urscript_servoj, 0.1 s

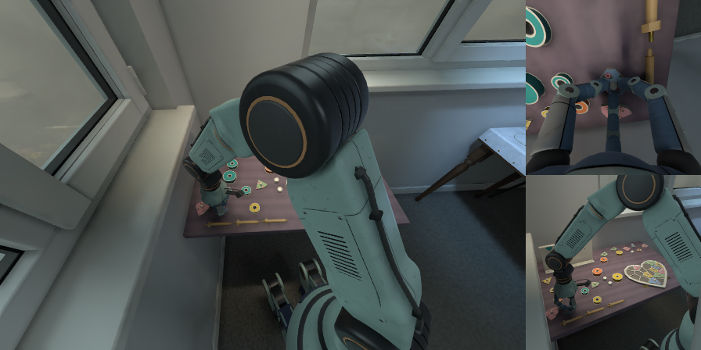R joints -28 24 106 -8 40 -86, 399 227 31, 0 0 -100, -50 86 0, 18, tips 0 -17 146, 15 9 147, -15 8 146. Torso joints 150. Base. Camera 53 184 632, 57 -21 -79, -35 -94 0
servoj([-0.4951, 0.4186, 1.8554, -0.1456, 0.6927, -1.4997])
rq_move(223)
set_thumb([0.000, -0.017, 0.146])
set_index([0.015, 0.009, 0.147])
set_middle([-0.015, 0.008, 0.146])
set_torso([0.150])
set_base([0.000, 0.000, 0.0000])

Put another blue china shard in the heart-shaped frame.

servoj([-0.4935, 0.4331, 1.8596, -0.1492, 0.6721, -1.4968])
